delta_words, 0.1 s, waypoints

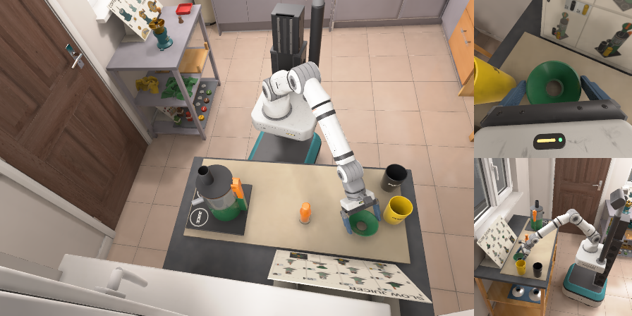R 301 1098 373, 23 78 -58, -93 -1 -37, 110. Camera 1153, -13 83 54, 99 16 0

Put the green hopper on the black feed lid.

R right 0 tipaway 0 close 38
